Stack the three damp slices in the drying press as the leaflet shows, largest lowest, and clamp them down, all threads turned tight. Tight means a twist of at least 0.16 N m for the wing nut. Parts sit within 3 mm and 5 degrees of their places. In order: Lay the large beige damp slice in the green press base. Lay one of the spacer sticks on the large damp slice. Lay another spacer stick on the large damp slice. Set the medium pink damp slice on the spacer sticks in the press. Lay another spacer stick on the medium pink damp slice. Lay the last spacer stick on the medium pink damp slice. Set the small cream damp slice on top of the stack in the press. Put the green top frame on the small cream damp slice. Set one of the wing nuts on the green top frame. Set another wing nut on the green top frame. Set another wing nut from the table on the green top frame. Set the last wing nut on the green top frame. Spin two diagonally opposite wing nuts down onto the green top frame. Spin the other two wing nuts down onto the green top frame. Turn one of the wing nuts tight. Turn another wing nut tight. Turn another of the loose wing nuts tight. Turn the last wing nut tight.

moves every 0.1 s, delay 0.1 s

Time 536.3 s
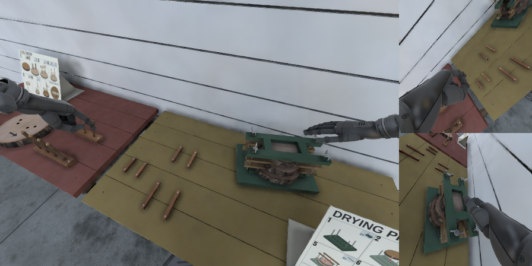C547 R622613332500600500426500568025t560600577i527640601m505641613r483636606l459618590e642554242 L408587322489598483448479417000t533422594i529390622m505460564r490463559l478463555e371533239

Rt476481512m501425444r506414450l518423474
Rt483488505i501487507m501471449r504454443l513447454
Rt490493502i500492503l507483459
Rt498498501m500500493l503499485
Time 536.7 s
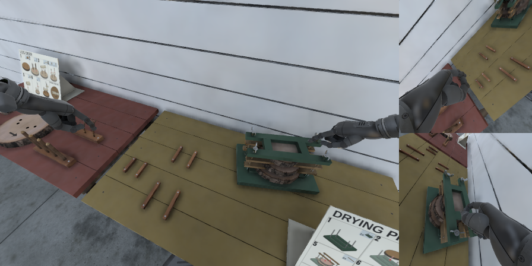C547 R622613332500600500426500568000t536581594i529614620m506539573r490536572l475537573e642554242 L408587322489598483448479417000t533422594i529390622m505460564r490463559l478463555e371533239

Rt499498500m500501495r500501494l501501495
R500496500t500499500l501500497
R500489500t500499500
R500482500t499500500l500500499
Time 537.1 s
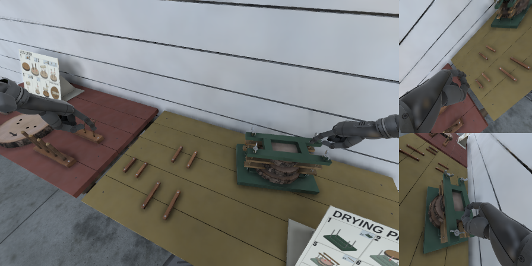C547 R622613332500600500426500568000t533578594i529610621m506540565r490537560l478538556e642554242 L408587322489598483448479417000t533422594i529390622m505460564r490463559l478463555e371533239

R499477500
R499476500
R499479500
R499485500
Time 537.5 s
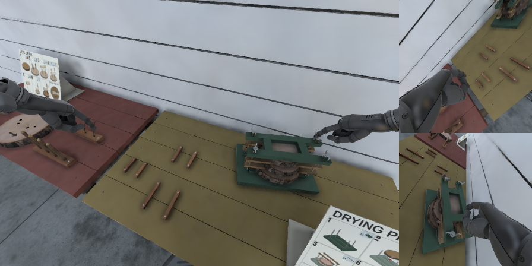C547 R622605332500600500427500568000t532578594i529610621m506540564r490537559l478537555e642553242 L408587322489598483448479417000t533422594i529390622m505460564r490463559l478463555e371533239

R500492500
hold
hold
hold
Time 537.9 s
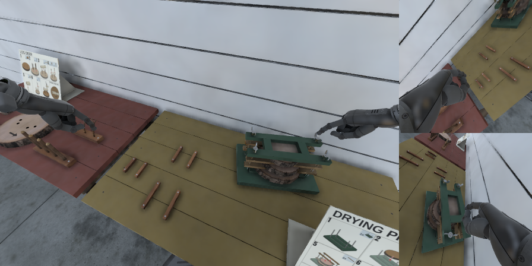C547 R622601332500600500427500568000t532578594i529610621m506540564r490537559l478537555e642553242 L408587322489598483448479417000t533422594i529390622m505460564r490463559l478463555e371533239

B500497499
B501489494
B502478488
B503467481
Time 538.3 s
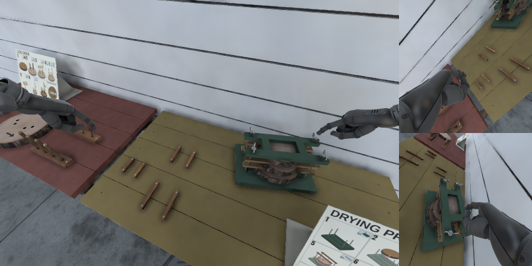C547 R622600332501600500426500568000t532578594i529610621m506540564r490537559l478537555e643553243 L408588322490598483448480417000t533422594i529390622m505460564r490463559l478463555e371533239

B504456476
R505503500500501501500 B505448471
B505444469
B504442468
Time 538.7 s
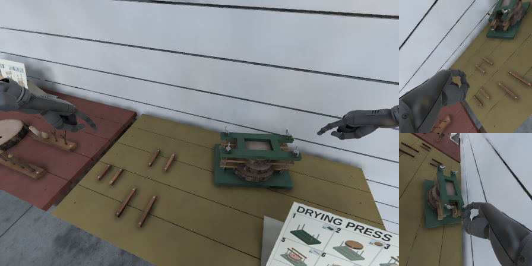C547 R623601332500600500427500568000t532578594i529610621m506540564r490537559l478537555e640553243 L408587322489598483448479417000t533422594i529390622m505460564r490463559l478463555e368533237

B504441468
R498497499 B504443468
B504449471
B504457475
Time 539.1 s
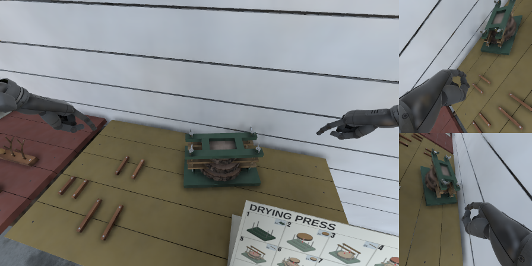C547 R622601332500600500427500568000t532578594i529610621m506540564r490537559l478537555e639553242 L408587322489598483448479417000t533422594i529390622m505460564r490463559l478463555e367533237

B503466481
B502477487
B501489494
hold
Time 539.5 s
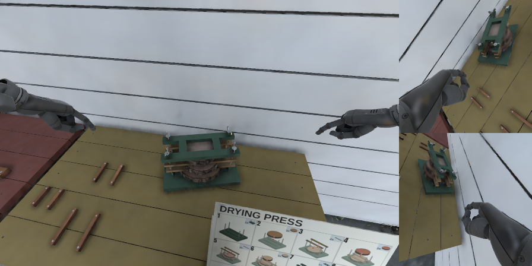C547 R620602332499600500427500568000t532578594i529610621m506540564r490537559l478537555e640553241 L406587322489598482448479417000t533422594i529390622m505460564r490463559l478463555e368533238

hold
hold
hold
hold
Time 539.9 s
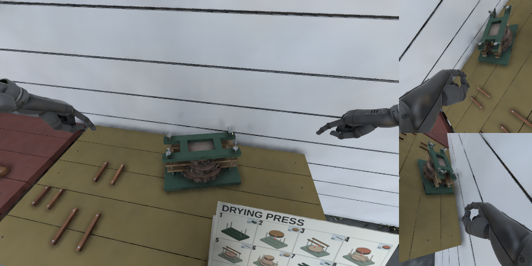C547 R622601332500600500427500568000t532578594i529610621m506540564r490537559l478537555e643553242 L408587322489598483448480417000t533422594i529390622m505460564r490463559l478463555e372533239

hold
hold
hold
hold
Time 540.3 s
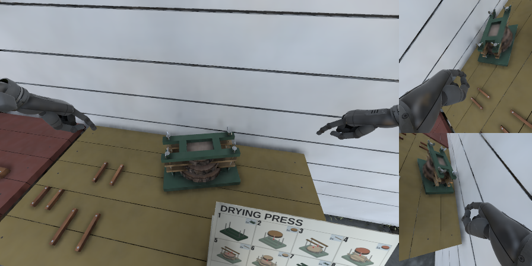C547 R622601332500600500427500568000t532578594i529610621m506540564r490537559l478537555e642553241 L408587322489598483448479417000t533422594i529390622m505460564r490463559l478463555e370533239

R492500503500499499500 L505502503500501500500
R484501506499497499500 L513505506500502500500
R471503512498495498500 L524510512500504500500
R460504517498493497500 L532514517500505500500
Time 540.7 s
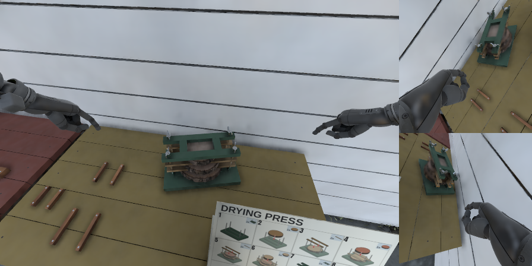C547 R618601334501600499425501566000t532578594i529610621m506540564r490537559l478537555e642554243 L411589323489598483446479418000t533422594i529390622m505460564r490463559l478463555e372531241

R449505522498492496500 L541518522500506500500
R444506524497491496500 L547520524500507500500
R440506525497490495500 L550522525500508500500
R439505525498489495500e481507550 L552522525500508500500
